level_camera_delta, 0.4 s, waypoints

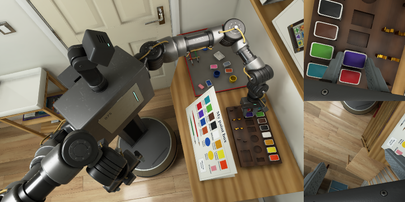R -184 688 64, 0 100 0, 67 0 74, 110. L 371 1120 408, 2 96 -29, -100 0 -8, 41. Base. Camera 1178, -14 90 42, 99 16 0

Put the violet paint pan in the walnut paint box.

R500500500 L499515499500501500495 B500500500
